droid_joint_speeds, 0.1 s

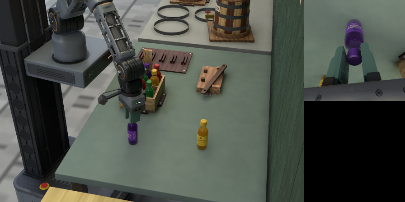R joints 34 41 91 0 48 -88, 480 -282 114, 0 0 -100, -81 59 0, 23. Torso joints 529. Base. Camera 1018 -1358 993, -33 76 -56, 92 39 -1

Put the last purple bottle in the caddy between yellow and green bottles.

[0.00, 0.02, -0.01, 0.00, 0.00, 0.04, 0.83, 0.000, 0.000, 0.000, 0.00]
